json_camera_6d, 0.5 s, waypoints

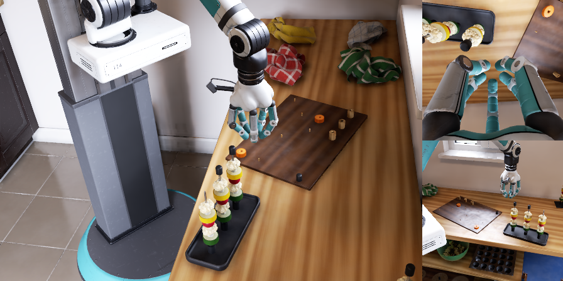R 103 -20 1277, 8 80 59, 95 -24 20, 25, tips 0 -20 146, 19 -6 147, 12 16 147, -12 17 146, -19 -6 147. Base. Camera 1797, -8 -80 -59
{"arm": {"position": [0.103, -0.020, 1.277], "rotation": [-0.301, -0.545, 0.783, 0.950, -0.242, 0.197], "gripper": 0.025, "thumb": [0.000, -0.020, 0.146], "index": [0.019, -0.006, 0.147], "middle": [0.012, 0.016, 0.147], "ring": [-0.012, 0.017, 0.146], "little": [-0.019, -0.006, 0.147]}, "base": [0.000, 0.000, 0.000]}

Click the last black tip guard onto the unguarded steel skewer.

{"arm": {"position": [0.239, 0.057, 1.413], "rotation": [-0.301, -0.544, 0.783, 0.950, -0.244, 0.195], "gripper": 0.024, "thumb": [0.000, -0.020, 0.146], "index": [0.019, -0.006, 0.147], "middle": [0.012, 0.016, 0.147], "ring": [-0.012, 0.017, 0.146], "little": [-0.019, -0.006, 0.147]}, "base": [0.000, 0.000, 0.000]}
